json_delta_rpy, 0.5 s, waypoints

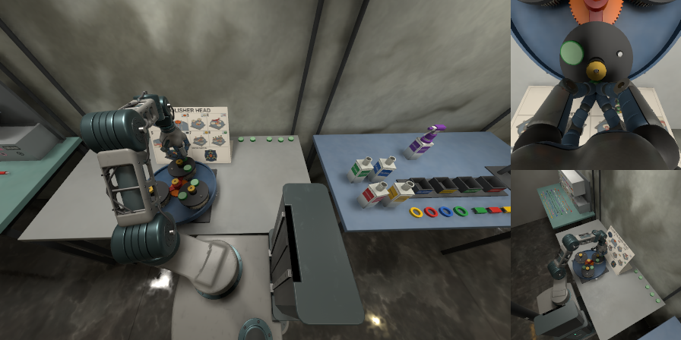R 301 -483 133, 0 0 -100, 73 -68 0, 6, tips 0 -12 157, 12 0 157, 0 12 157, -12 0 157. Base. Head -90 52. Camera -61 89 744, 0 -62 -79, -100 0 0

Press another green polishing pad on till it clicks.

{"arm": {"position": {"x": 0.0, "y": 0.0, "z": -18.3}, "rotation": {"roll": 0.2, "pitch": 0.1, "yaw": 0.0}, "grip": 0.04, "thumb": {"thumb_x": 0.0, "thumb_y": -0.5, "thumb_z": -0.1}, "index": {"index_x": 0.2, "index_y": 0.0, "index_z": 0.2}, "middle": {"middle_x": 0.0, "middle_y": 0.4, "middle_z": 0.5}, "ring": {"ring_x": 0.5, "ring_y": 0.0, "ring_z": 0.0}}, "head": {"pan": 0.1, "tilt": 0.0}}
